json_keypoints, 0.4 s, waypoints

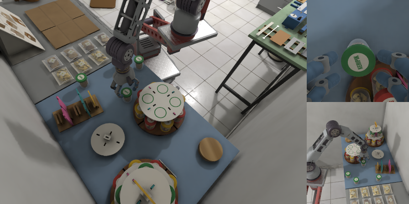R 535 -500 873, 1 0 -100, -15 99 0, 53, tips 18 -35 146, 18 35 146, -18 35 147, -18 -35 146. Base. Camera 971 -628 1543, -41 28 -87, 47 88 7
{"arm": {"points": [534.0, -499.6, 993.3, 540.3, -536.4, 873.5, 529.3, -463.8, 873.1], "thumb": [18.0, -34.6, 146.3], "index": [18.4, 34.8, 146.1], "middle": [-18.4, 34.9, 146.6], "ring": [-18.4, -34.6, 146.3]}, "base": [0.0, 0.0, 0.000]}

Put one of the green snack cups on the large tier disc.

{"arm": {"points": [533.8, -499.4, 972.7, 540.1, -536.4, 853.0, 529.1, -463.5, 852.5], "thumb": [18.0, -34.8, 146.3], "index": [18.4, 35.1, 146.1], "middle": [-18.4, 35.2, 146.6], "ring": [-18.4, -34.9, 146.3]}, "base": [-0.1, 0.1, 0.000]}
